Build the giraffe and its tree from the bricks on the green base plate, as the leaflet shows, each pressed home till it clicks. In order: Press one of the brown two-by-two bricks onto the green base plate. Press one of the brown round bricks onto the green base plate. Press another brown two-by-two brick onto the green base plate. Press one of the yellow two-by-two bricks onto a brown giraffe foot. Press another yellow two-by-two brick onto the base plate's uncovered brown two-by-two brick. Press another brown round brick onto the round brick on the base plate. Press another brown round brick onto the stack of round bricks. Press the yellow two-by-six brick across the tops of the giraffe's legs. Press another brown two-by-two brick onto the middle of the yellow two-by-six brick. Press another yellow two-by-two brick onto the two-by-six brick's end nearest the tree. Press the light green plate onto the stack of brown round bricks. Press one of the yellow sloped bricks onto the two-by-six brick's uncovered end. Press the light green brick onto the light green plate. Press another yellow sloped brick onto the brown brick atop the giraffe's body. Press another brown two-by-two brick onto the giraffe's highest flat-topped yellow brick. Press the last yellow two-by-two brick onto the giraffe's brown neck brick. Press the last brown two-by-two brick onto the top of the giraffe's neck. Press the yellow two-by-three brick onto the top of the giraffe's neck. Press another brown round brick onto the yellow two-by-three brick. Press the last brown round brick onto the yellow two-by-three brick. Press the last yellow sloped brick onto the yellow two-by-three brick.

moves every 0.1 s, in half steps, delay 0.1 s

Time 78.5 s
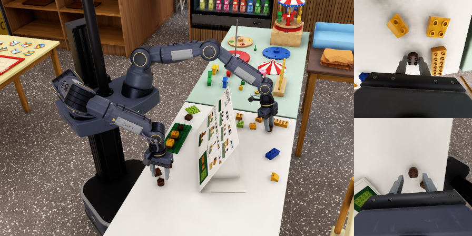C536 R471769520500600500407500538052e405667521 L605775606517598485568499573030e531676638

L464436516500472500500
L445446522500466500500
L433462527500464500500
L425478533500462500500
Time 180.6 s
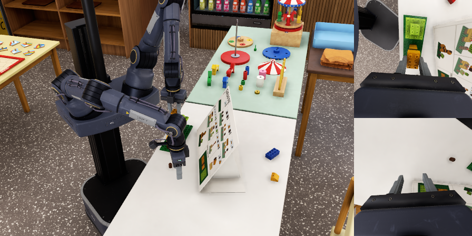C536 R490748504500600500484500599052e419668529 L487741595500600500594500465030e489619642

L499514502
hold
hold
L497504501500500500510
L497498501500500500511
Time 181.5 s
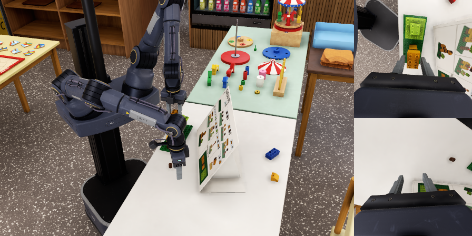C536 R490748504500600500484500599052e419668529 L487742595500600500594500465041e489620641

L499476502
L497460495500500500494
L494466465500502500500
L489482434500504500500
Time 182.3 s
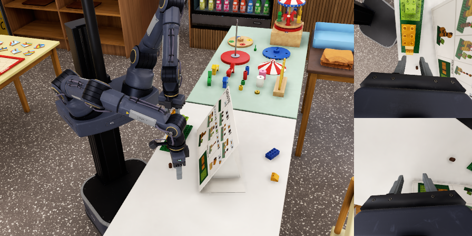C536 R490748504500600500484500599052e419668529 L485741575500600501592500461035e490625625

L485550414498506499500
L487552414498506499500
L489556421498506499500
L489562427498506499500
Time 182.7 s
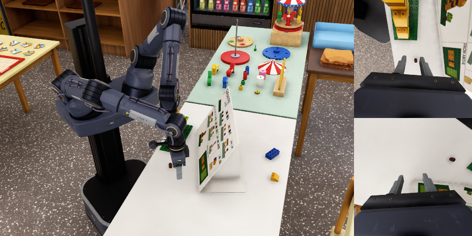C536 R490748504500600500484500599052e419668529 L482752556500600501590500457035e491637606

L492560447
L494556465498502499500
L497544482498504499500
L498530493
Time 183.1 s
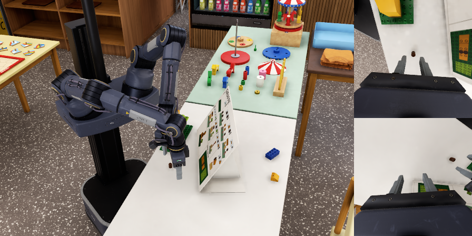C536 R490748504500600500484500599052e419668529 L481766545500600500589500455035e490648595

L500514500
hold
hold
hold
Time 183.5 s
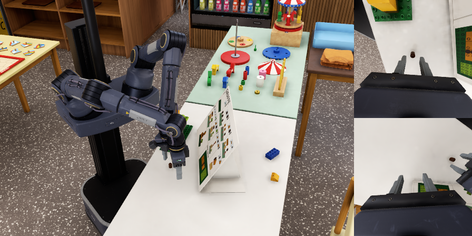C536 R490748504500600500484500599052e419668529 L481768545500600500589500454035e490649594

hold
L497526501
L497552501
L499544502
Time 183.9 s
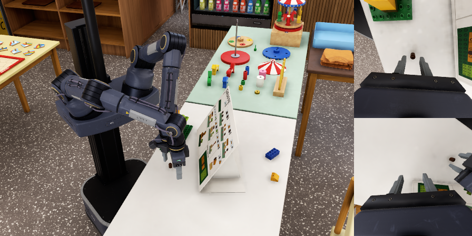C536 R490748504500600500484500599052e419668529 L481774545500600500589500454035e490653592

L499522502
hold
hold
L499498502500500500464
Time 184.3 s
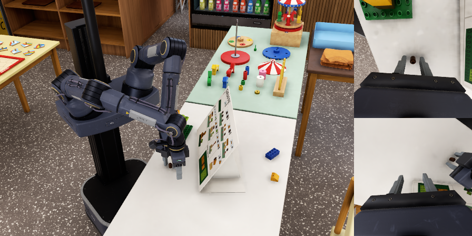C536 R490748504500600500484500599052e419668529 L481777545500600500589500454035e490655590

hold
hold
hold
hold
hold
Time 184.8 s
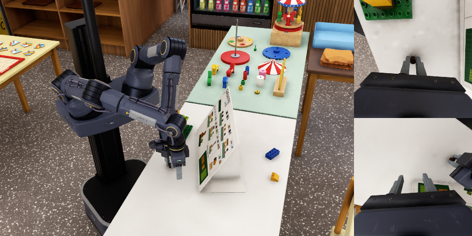C536 R490748504500600500484500599052e419668529 L481777545500600500589500454014e490655590

L499494502
L499476504
L501454511500498500500
L503432530500496500500
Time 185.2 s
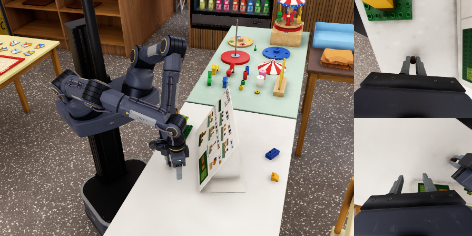C536 R490748504500600500484500599052e419668529 L481772546500600500589500454014e490651593

L505420552500494500500
L508420568500494500500
L511426577502496501500
L512430581502496501500
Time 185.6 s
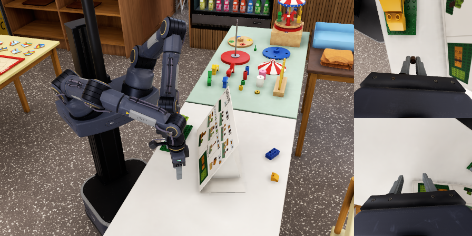C536 R490748504500600500484500599052e419668529 L483755560500600500591499458014e491635608

L511432579500494500500
L511430579500494500500
L510432581502494501500
L511436579502494501500
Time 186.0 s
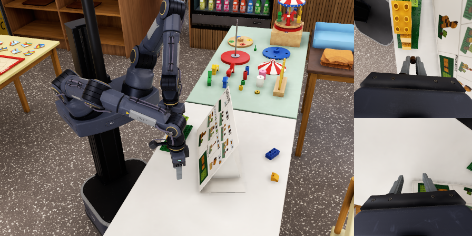C536 R490748504500600500484500599052e419668529 L486740577500600499592499462014e490623630

L511442573
L507468559502496501500
L503494543
L503510524
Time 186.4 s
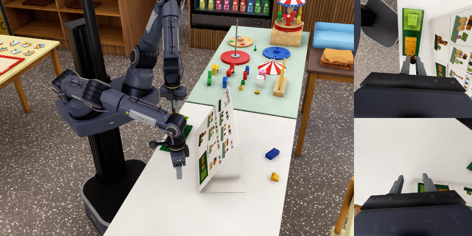C536 R490748504500600500484500599052e419668529 L488733590500600500594500465014e487618645

L500516506
L497512501
L497504501
hold
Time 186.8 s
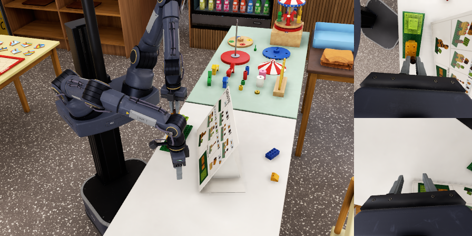C536 R490748504500600500484500599052e419668529 L488735591500600500593500464014e487618644

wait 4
L499500502
L499502502
L499506502
L499508502
L499506502
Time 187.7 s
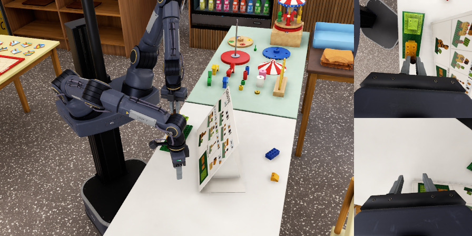C536 R490748504500600500484500599052e419668529 L488736591500600500593500465014e488619643

L497504501
hold
hold
L499502502
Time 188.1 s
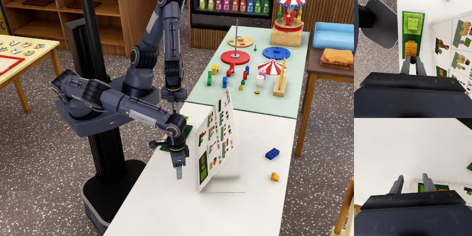C536 R490748504500600500484500599052e419668529 L488737591500600500593500465014e488619642

hold
hold
L497506501
L497508501
hold
L499508502
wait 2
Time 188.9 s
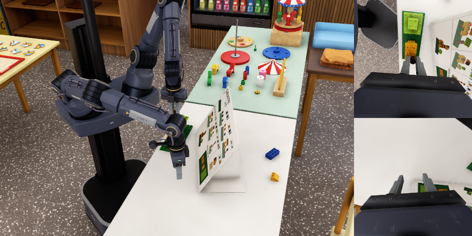C536 R490748504500600500484500599052e419668529 L488737591500600500593500464014e488619642

hold
hold
hold
L497502501500500500510
L497498501500500500511
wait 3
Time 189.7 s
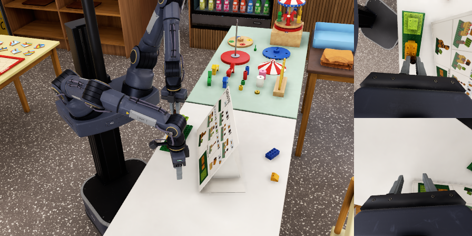C536 R490748504500600500484500599052e419668529 L488737591500600500593500465024e488619642

R496498499500502500500
R481498486500508500500
R463498470500514500500
R442500452500524500500
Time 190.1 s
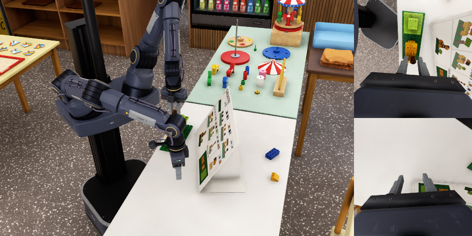C536 R488748502500600500488500599052e416667528 L488737591500600500593500464025e488619642

R429500440500532500500
R421498431500536500500
R419498430500536500500
R422500434500534500500
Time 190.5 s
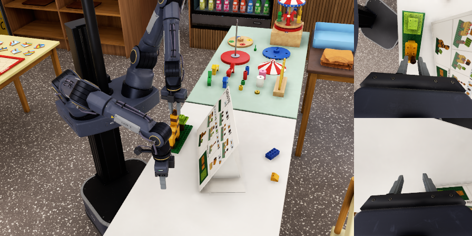C536 R472748488500600500512500599052e405664522 L488737591500600500593500464025e488619642

R422498434500534500500 L499494502
R421498431500534500500 L500474500
R422498434500534500500e459514479 L504454493500498500500
R420498433500534500500 L522450463500494500500
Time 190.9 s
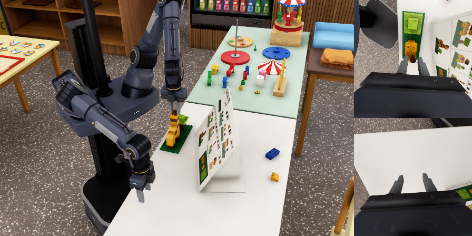C536 R455748473500600500537500593052e396665518 L488734591500600500594500465025e487618646

R423498432500534500500 L541456429500490500500
R425500432500534500500 L550468413500488500500
R424500434500534500500 L553474412500488500500
R434498444500530500500 L546478422500488500500
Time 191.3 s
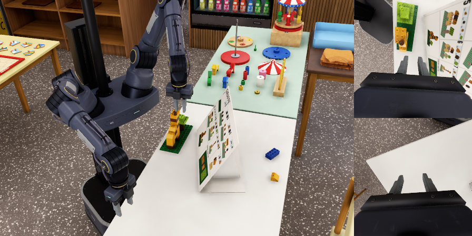C536 R438748457500600501561499580052e389669515 L497725575500600500596500472025e490621637

R445498455499524502500 L538482434498490499500e521526454
R462498469497516501500 L529488455499494497500
R474498481498510499500 L520492471499496497500
R486498491500506500500 L509494486
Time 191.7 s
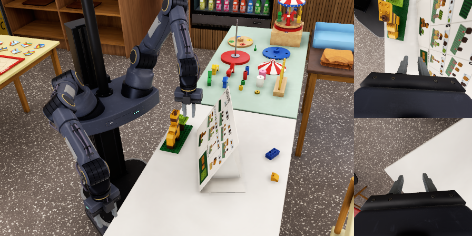C536 R428748448500600500573500569052e387673513 L505722562500600500598500478025e493625629

hold
hold
hold
hold
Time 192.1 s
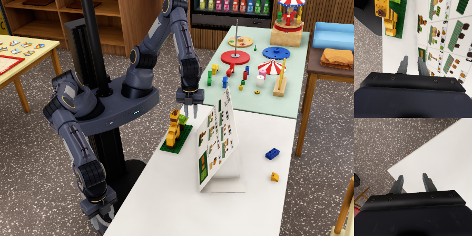C536 R427748447500600501574500567052e388674513 L506721560500600500598500479025e493625629

hold
R501498504
L501500504
hold
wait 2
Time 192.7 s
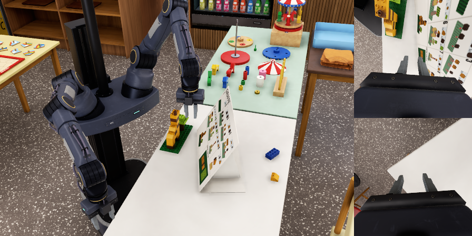C536 R427748447500600501574500567052e388674513 L506721561500600500598500479025e493625629

B500499502
B502497507
B504495515
B506492523
B507489531
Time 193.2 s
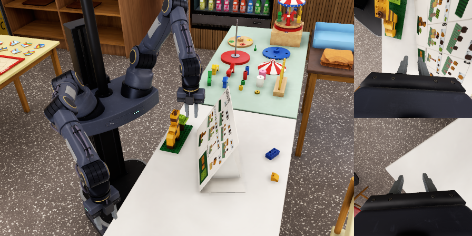C536 R432748446500600501572500570052e392674510 L508721562501600500598499482025e492625630

B509486539
B511484546
B513481553
B515479559
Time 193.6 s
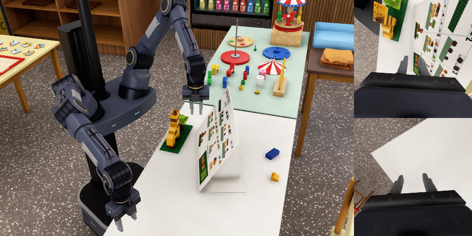C536 R454748444500600501562500578052e407674502 L514721569501600500600499494025e490625635

B516477565
B517476569
B518475572
B519474576
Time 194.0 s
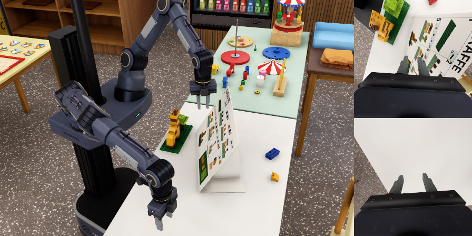C536 R488748446500600501545500589052e431674494 L522721581500600500599500515025e485625641

B520472580
B521472580
B521472581
B520473580
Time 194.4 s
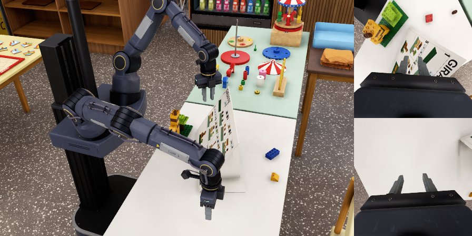C536 R528748459499600500522500598052e462674491 L528721597500600500592500538025e477625646

R497496503 B520473579
B520472580
B519473576
B519474575
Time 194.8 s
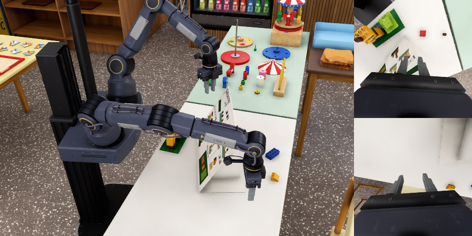C536 R564748480499600500498500600052e492674495 L530721615500600500580500560025e469625650

B518476571
B516478564
B515478561
B513481554
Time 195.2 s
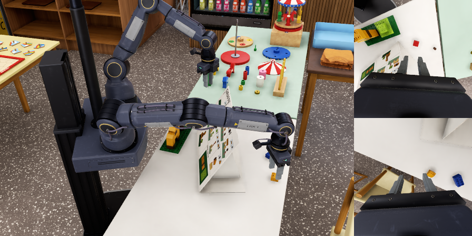C536 R590748505499600500477500597052e515674504 L528721630500600500566500575025e461625651

B512483548
B510485541
B508488534
L498498499 B506491525
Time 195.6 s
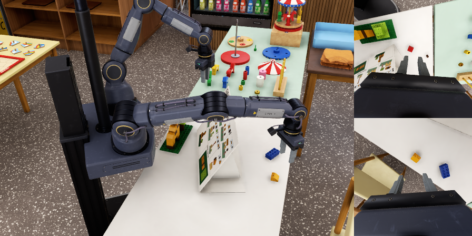C536 R604748525499600500463500593052e529674512 L526721639500600500555500584025e457625651

B505494518
B502497510
hold
hold
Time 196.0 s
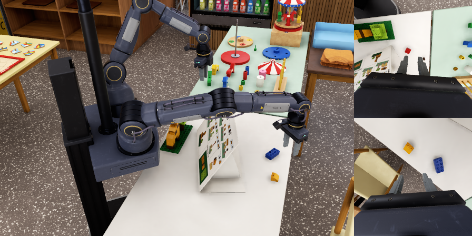C536 R608748532499600500459500591052e533674515 L524721642500600500551500586025e455625651

hold
hold
R487510494500514500500 L514514502500494500510
R475520486500528500500 L532528506500488500500
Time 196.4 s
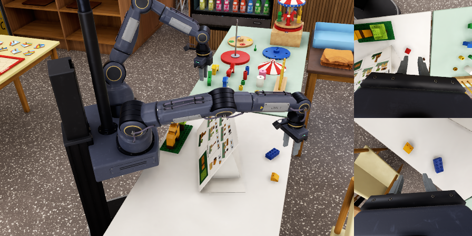C536 R607748532499600500460500592052e532673514 L525722642500600500550499586025e457626651

R472526481500534500500 L554546509500480500500
R471526485500536500500 L568558511500474500500
R470528482500538500500 L574566511501472498500
R468528482500538500500 L574568511501472498500
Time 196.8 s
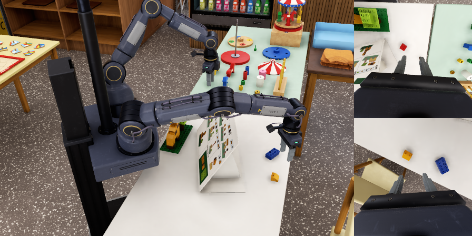C536 R601755528499600500486500599052e530668508 L538733644499600500535500594035e472637650

R470528482500536500500 L568570511501474498500
R472530483500538500500 L564576510501472498500
R473532487500538500500 L554580509501472498500
R476534488500536500500 L544582508501474498500
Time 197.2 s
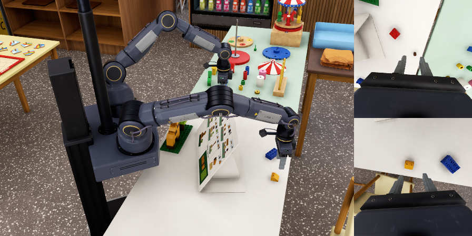C536 R596762524499600500515500599052e529666505 L553749646500600501515500599035e486653647

R484530491500530500500 L529576507501476498500
R489526494500524500500 L516566503501480498500
R492514498500514500500 L506550502501486498500
L501530503500492500500
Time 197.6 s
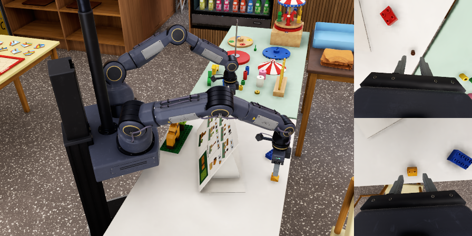C536 R593768522499600500536500593052e529667505 L559766647500600501498499600035e493665645

L497514501
hold
L498498499
hold
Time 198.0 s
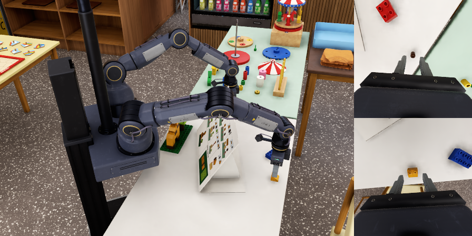C536 R593769522499600500536500593052e529667505 L559769647499600501496499600035e493667645

hold
hold
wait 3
L497526501
L497552501
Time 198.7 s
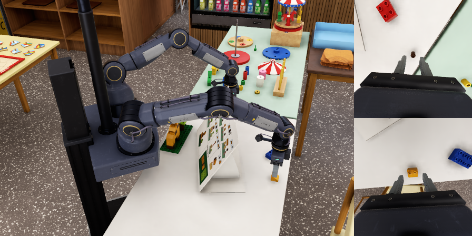C536 R593769522499600500536500593052e529667505 L559771647500600501496499600035e494668645

L496544501
L497522501
hold
hold
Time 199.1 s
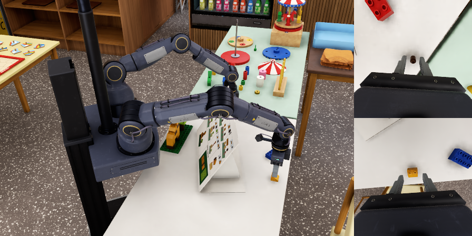C536 R593769522499600500536500593052e529667505 L559777647499600501496499600035e495673645

L498498499501500498464
hold
hold
hold
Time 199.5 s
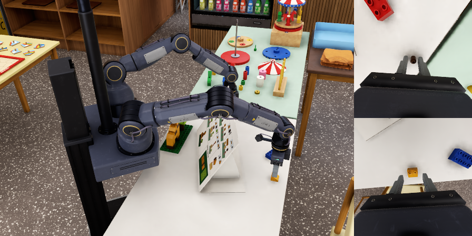C536 R593769522499600500536500593052e529667505 L559777647500600501496499600015e495672645

hold
hold
L496496501
L489478494
L477456486498504499500
